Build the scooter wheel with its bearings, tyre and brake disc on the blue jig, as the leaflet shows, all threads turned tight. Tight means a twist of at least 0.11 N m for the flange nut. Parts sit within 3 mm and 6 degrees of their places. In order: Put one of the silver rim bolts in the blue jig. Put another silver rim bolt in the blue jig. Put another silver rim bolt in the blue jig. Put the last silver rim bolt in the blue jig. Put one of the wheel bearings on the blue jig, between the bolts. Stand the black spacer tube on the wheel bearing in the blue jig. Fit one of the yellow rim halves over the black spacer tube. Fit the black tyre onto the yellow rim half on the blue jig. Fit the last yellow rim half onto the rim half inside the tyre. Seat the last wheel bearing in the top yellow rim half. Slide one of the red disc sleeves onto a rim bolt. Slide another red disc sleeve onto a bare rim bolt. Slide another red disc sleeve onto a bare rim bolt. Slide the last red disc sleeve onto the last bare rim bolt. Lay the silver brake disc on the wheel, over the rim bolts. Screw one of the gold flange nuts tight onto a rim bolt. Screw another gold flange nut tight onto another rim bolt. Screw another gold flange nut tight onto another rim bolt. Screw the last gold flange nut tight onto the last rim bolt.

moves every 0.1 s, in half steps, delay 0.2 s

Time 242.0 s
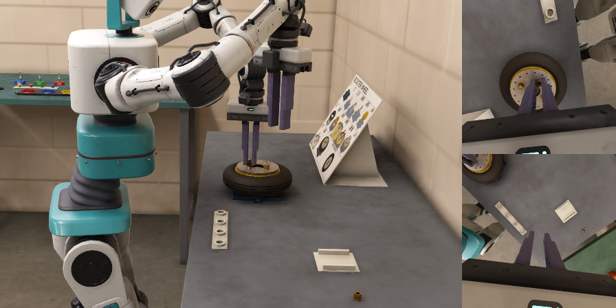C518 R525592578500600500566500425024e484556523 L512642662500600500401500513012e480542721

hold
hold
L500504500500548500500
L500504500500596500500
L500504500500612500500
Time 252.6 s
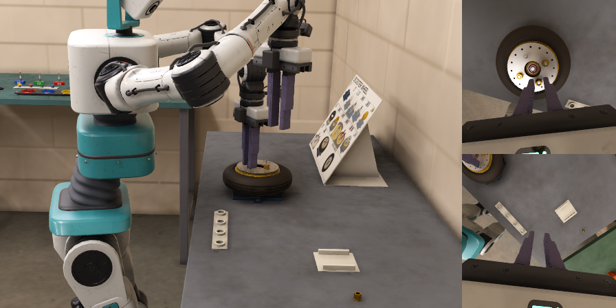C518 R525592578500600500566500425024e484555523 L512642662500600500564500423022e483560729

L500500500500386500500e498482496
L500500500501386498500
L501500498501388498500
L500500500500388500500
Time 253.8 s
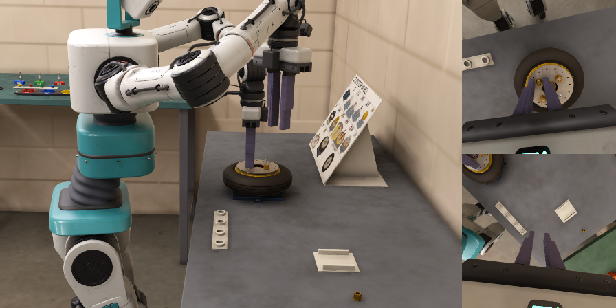C518 R525592578500600500566500425024e484555523 L512642661500600500483500599022e482550725

L502500501500386500500
L500500500500386500500
L498500499500396500478
L500500500500436500500
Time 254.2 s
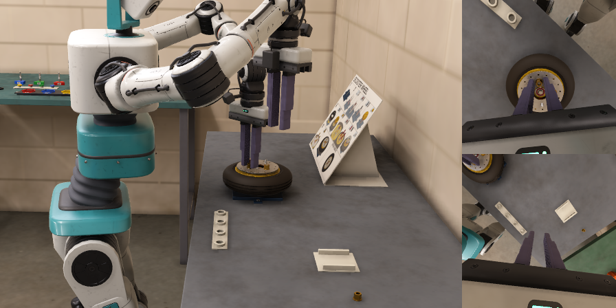C518 R524592578500600500566500425024e484555523 L513642661500600500413500550022e481544723

L500500500500478500500
hold
hold
hold
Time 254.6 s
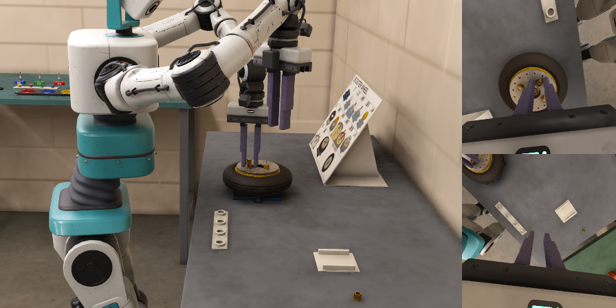C518 R525592578500600500566500425024e484555523 L512643661500600500401500512013e481543722

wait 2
L500500500500548500500
L500500500500596500500
L500500500500612500500
L500500500500614500500
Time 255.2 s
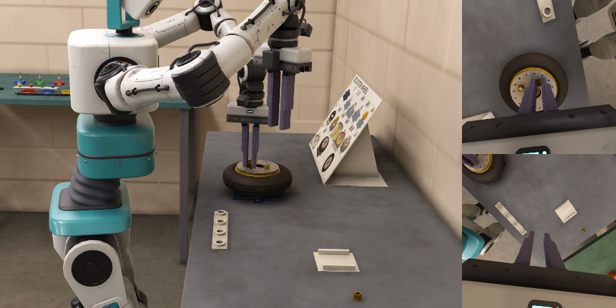C518 R525592578500600500566500425024e484555523 L512643661500600500407500538012e481545723

L500500500500614500500
L502500501500612500500
L502500501500612500500
L500500500500614500500e502512504
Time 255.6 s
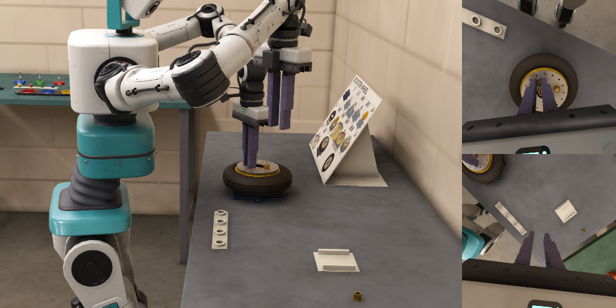C518 R525592578500600500566500425024e484555523 L512643661500600500469500595012e482551726

L500500500500614500500
L500500500500612500500
L500500500500612500500
L500500500500614500500
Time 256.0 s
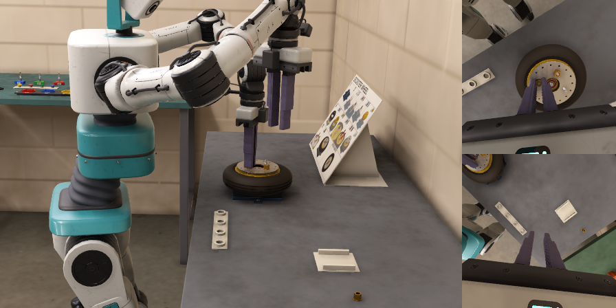C518 R525592578500600500566500425024e484555523 L512643662500600500553500585012e483554727

L500500500500614500500
L501500498500614500500e501508503
L501500498500612500500
L501500498500612500500
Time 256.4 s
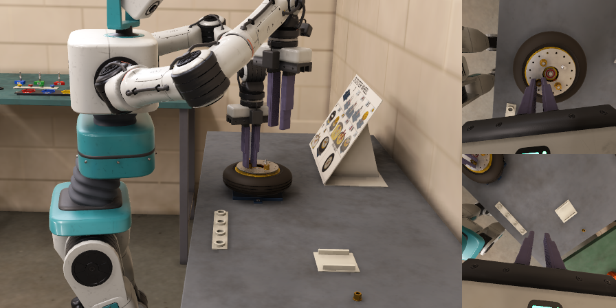C518 R525592578500600500566500425024e484555523 L512643662500600500599500514012e483557728

L500500500498614499500
L500500500498614499500
L501500498500614500500
L501500498500614500500e502504497
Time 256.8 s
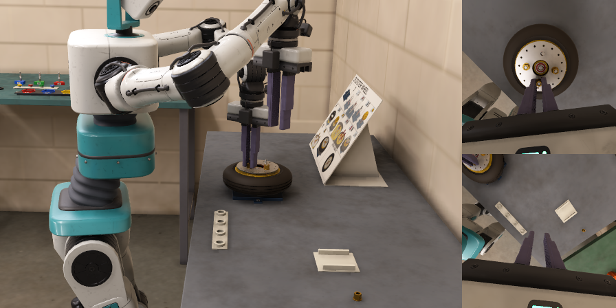C518 R525592578500600500566500425024e484555523 L512643662500600500574500433012e483561730

L500500500500612500500
L500500500500612500500
L500500500500614500500
L500500500500606500510
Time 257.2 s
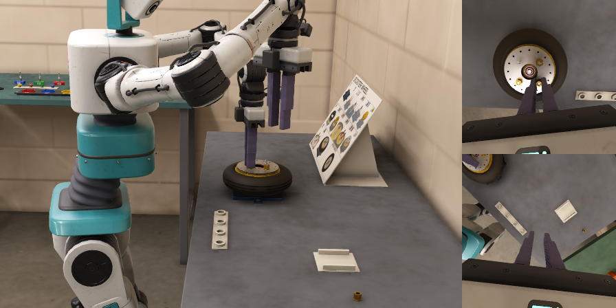C518 R525592578500600500566500425024e484555523 L512643662500600500497500400012e484562730

L500500500500564500500
L500500500500522500500
hold
hold
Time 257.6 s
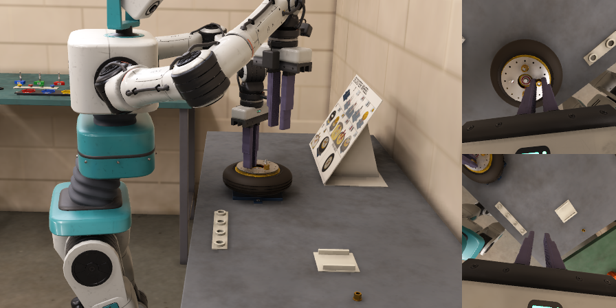C518 R525592578500600500566500425024e484555523 L513643662500600500439500420022e484564730

hold
L500500500500450500500
L500500500500402500500e499488497
L500500500500388500500
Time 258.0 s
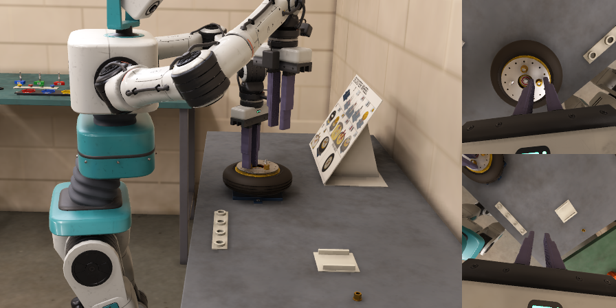C518 R525592578500600500566500425024e484555523 L513643662500600500452500412022e484564730

L500500500500388500500
L500500500500386500500
L500500500500386500500
L500500500500388500500e497486501
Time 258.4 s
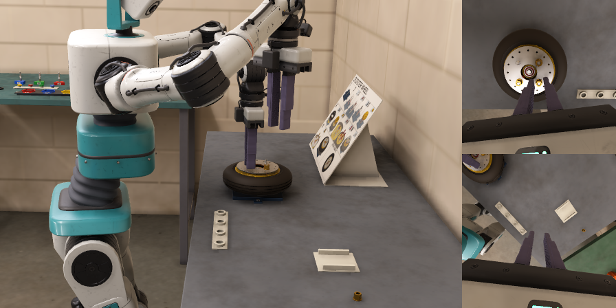C518 R525592578500600500566500425024e484555523 L513643662500600500536500407022e484561729

L500500500498388499500
L500498500498386499500
L498500499500386500500
L500500500500388500500e500484493
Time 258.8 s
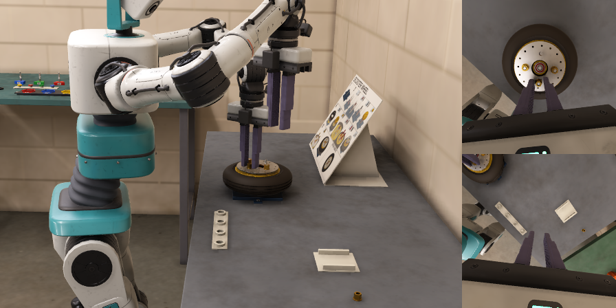C518 R525592578500600500566500425024e484555523 L513643662500600500595500468022e483559729

L500500500500388500500
L500500500500386500500
L500500500500386500500
L501498498498388499500e497480493
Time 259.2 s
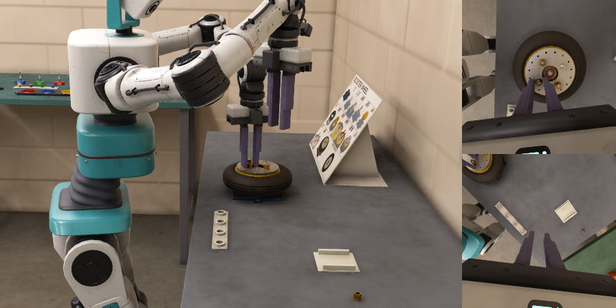C518 R525592578500600500566500425024e484555523 L512643662500600500586500552022e483556728

L500500500500388500500
L500500500500386500500
L500500500500386500500
L498500499500388500500
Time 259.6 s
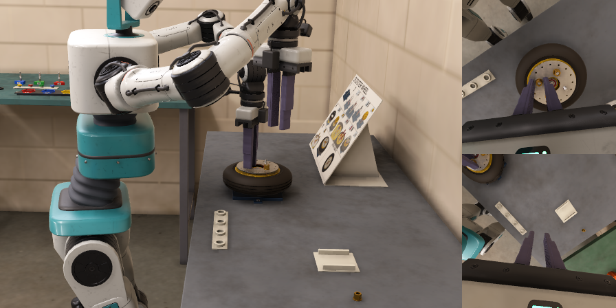C518 R524592578500600500566500425024e484555523 L513643662500600500515500599022e483552726

L500500500500388500500e496476488
L500500500500386500500
L500500500500386500500
L500500500500388500500
